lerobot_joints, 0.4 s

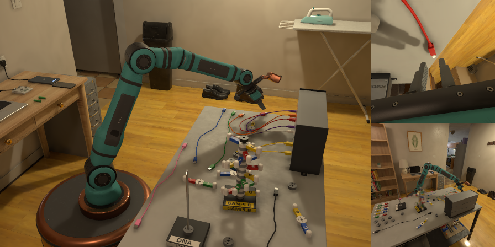R joints -40 20 93 -8 33 12, 754 570 60, 47 30 -83, -55 84 0, 24. Base. Camera 917 -1151 897, -29 82 -49, 95 32 -2
{"j1.pos": -40.5, "j2.pos": 20.2, "j3.pos": 92.7, "j4.pos": -7.6, "j5.pos": 33.5, "j6.pos": 12.3, "grip.pos": 22, "forward.pos": 0.0, "left.pos": 0.0, "turn_left.pos": 0.0}

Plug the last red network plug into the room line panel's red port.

{"j1.pos": -40.4, "j2.pos": 21.8, "j3.pos": 94.4, "j4.pos": -7.4, "j5.pos": 29.7, "j6.pos": 12.0, "grip.pos": 22, "forward.pos": 0.2, "left.pos": 0.1, "turn_left.pos": 0.0}
